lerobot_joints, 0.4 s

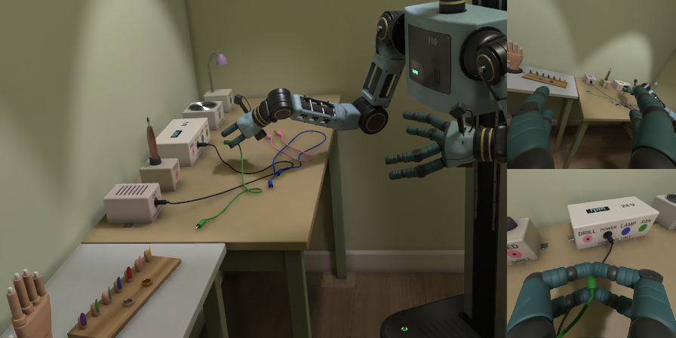R joints 9 15 -6 108 -27 -76 139, 560 -387 881, 62 -58 -53, -68 -73 0, 0, tips 19 -4 110, 19 6 111, -19 10 109, -19 -9 109. L joints -9 21 57 122 -71 88 -120, 385 366 1071, 71 -70 -7, -65 -69 32, 112, tips 19 66 131, 19 -66 131, -19 -66 131, -19 66 131. Torso joints 666. Base. Camera 943 1416 1528, -23 -90 -38, -95 28 -11
{"right_j1.pos": 8.7, "right_j2.pos": 15.3, "right_j3.pos": -5.6, "right_j4.pos": 108.1, "right_j5.pos": -27.3, "right_j6.pos": -76.4, "right_j7.pos": 139.4, "right_grip.pos": 0, "right_thumb_x.pos": 18.6, "right_thumb_y.pos": -4.2, "right_thumb_z.pos": 110.1, "right_index_x.pos": 18.6, "right_index_y.pos": 6.3, "right_index_z.pos": 110.9, "right_middle_x.pos": -18.6, "right_middle_y.pos": 10.0, "right_middle_z.pos": 109.1, "right_ring_x.pos": -18.6, "right_ring_y.pos": -9.2, "right_ring_z.pos": 109.0, "left_j1.pos": -9.5, "left_j2.pos": 20.6, "left_j3.pos": 56.6, "left_j4.pos": 121.8, "left_j5.pos": -71.1, "left_j6.pos": 88.1, "left_j7.pos": -120.0, "left_grip.pos": 100, "left_thumb_x.pos": 18.6, "left_thumb_y.pos": 66.1, "left_thumb_z.pos": 131.0, "left_index_x.pos": 18.6, "left_index_y.pos": -66.1, "left_index_z.pos": 131.0, "left_middle_x.pos": -18.6, "left_middle_y.pos": -66.1, "left_middle_z.pos": 131.0, "left_ring_x.pos": -18.6, "left_ring_y.pos": 66.2, "left_ring_z.pos": 131.0, "t1.pos": 665.6, "forward.pos": 0.0, "left.pos": 0.0, "turn_left.pos": 0.0}

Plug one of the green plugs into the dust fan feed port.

{"right_j1.pos": 5.4, "right_j2.pos": 19.8, "right_j3.pos": 1.4, "right_j4.pos": 112.8, "right_j5.pos": -18.4, "right_j6.pos": -75.5, "right_j7.pos": 133.4, "right_grip.pos": 0, "right_thumb_x.pos": 18.6, "right_thumb_y.pos": 0.7, "right_thumb_z.pos": 106.4, "right_index_x.pos": 18.6, "right_index_y.pos": -3.2, "right_index_z.pos": 103.5, "right_middle_x.pos": -18.6, "right_middle_y.pos": 2.5, "right_middle_z.pos": 104.1, "right_ring_x.pos": -18.6, "right_ring_y.pos": -1.8, "right_ring_z.pos": 103.8, "left_j1.pos": -9.5, "left_j2.pos": 20.6, "left_j3.pos": 56.7, "left_j4.pos": 121.9, "left_j5.pos": -71.1, "left_j6.pos": 88.1, "left_j7.pos": -120.0, "left_grip.pos": 100, "left_thumb_x.pos": 18.6, "left_thumb_y.pos": 66.1, "left_thumb_z.pos": 131.0, "left_index_x.pos": 18.6, "left_index_y.pos": -66.2, "left_index_z.pos": 131.0, "left_middle_x.pos": -18.6, "left_middle_y.pos": -66.2, "left_middle_z.pos": 131.0, "left_ring_x.pos": -18.6, "left_ring_y.pos": 66.2, "left_ring_z.pos": 131.0, "t1.pos": 665.7, "forward.pos": 0.0, "left.pos": 0.0, "turn_left.pos": 0.0}
